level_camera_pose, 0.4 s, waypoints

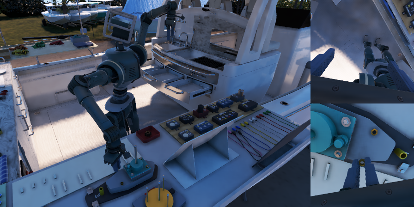R -191 770 690, 0 100 0, -41 0 -91, 12. L 115 330 1574, 0 100 0, -31 0 -95, 110. Base. Camera 865, 0 51 86, 100 0 0
R452692422500600500459500409012 L529582643500600500469500405110 B500500500

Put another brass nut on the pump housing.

R462684429500600500484500401008
